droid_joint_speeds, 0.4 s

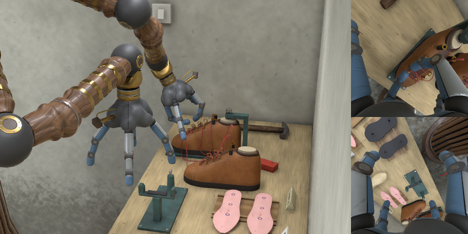R joints 73 61 -103 134 60 -101 -29, 467 -260 1074, 0 0 -100, 0 100 0, 195, tips 0 -110 179, 109 0 179, 0 109 179, -109 0 179. L joints -31 79 131 104 -32 -60 62, 670 355 911, 47 -4 -88, 85 -23 47, 13, tips 0 16 163, 145 0 158, 0 -16 163, -146 0 158. Torso joints 546. Base. Camera 549 -1652 1790, 3 92 -39, 100 -3 -1

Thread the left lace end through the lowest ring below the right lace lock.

[0.00, 0.00, 0.00, 0.00, 0.00, 0.00, 0.00, 0.00, 0.000, 0.000, 0.000, 0.000, 0.000, 0.000, 0.000, 0.000, 0.000, 0.000, 0.000, 0.000, 0.04, -0.05, 0.01, -0.12, -0.03, 0.02, 0.02, 0.93, 0.000, 0.000, 0.000, 0.004, 0.000, -0.001, 0.000, 0.000, 0.000, 0.000, 0.000, 0.000, 0.001, 0.000, 0.000, 0.000]
